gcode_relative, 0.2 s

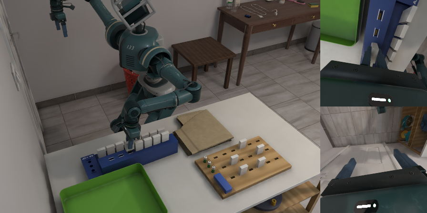R 381 -293 417, 0 0 -100, 0 100 0, 110. L 392 494 135, 13 -2 -99, -13 -99 0, 15. Base. Camera 842 1407 1141, -45 -65 -61, -83 56 0

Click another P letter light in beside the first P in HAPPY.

T2 G91 G1 X0.0 Y0.1 Z-7.3 A0.0 B0.0 C0.0 S0.0
